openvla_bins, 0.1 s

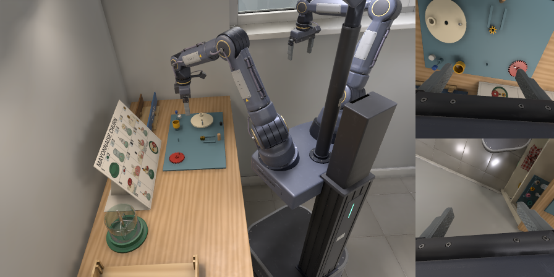R 439 -404 1449, 7 76 65, -86 37 -34, 110. L -96 -153 1411, 7 76 64, 9 64 -77, 110. Base. Camera 1001, -7 -76 -65

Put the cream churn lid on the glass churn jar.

128 128 128 128 128 128 255 135 125 146 128 128 128 255 128 128 128
